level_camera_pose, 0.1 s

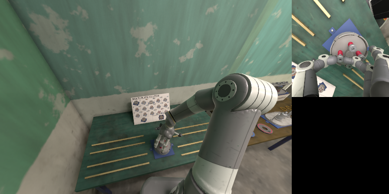R 151 773 421, -6 100 1, -55 -2 -84, 14, tips 0 -20 157, 30 94 176, 0 17 159, -30 95 177. Base. Camera 864, 0 63 78, 100 0 0
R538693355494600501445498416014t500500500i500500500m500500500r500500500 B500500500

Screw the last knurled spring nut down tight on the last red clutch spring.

R538694355494600501445498416000t500517490m500472482
